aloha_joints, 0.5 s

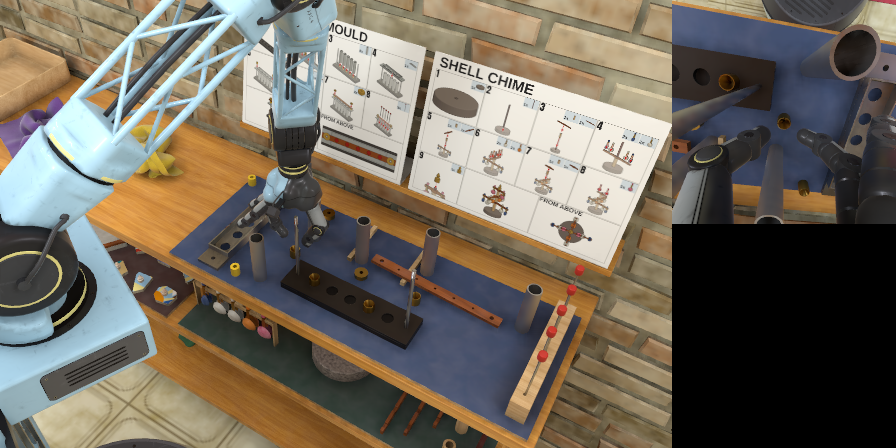R joints 5 49 26 120 -56 24 -52, 585 162 77, -2 0 -100, -49 87 1, 34, tips 0 -30 176, 30 116 164, 0 28 178, -30 122 159. Torso joints 594. Camera 79 -702 1078, 42 58 -70, 82 -57 1
[0.081, 0.859, 0.457, 2.099, -0.972, 0.417, -0.915, 0.23, 0.000, -0.030, 0.176, 0.030, 0.116, 0.164, 0.000, 0.028, 0.178, -0.030, 0.122, 0.159, 0.594]

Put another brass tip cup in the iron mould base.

[0.061, 0.862, 0.429, 2.109, -1.003, 0.380, -0.895, 0.23, 0.000, -0.030, 0.175, 0.030, 0.125, 0.157, 0.000, 0.028, 0.178, -0.030, 0.125, 0.156, 0.594]
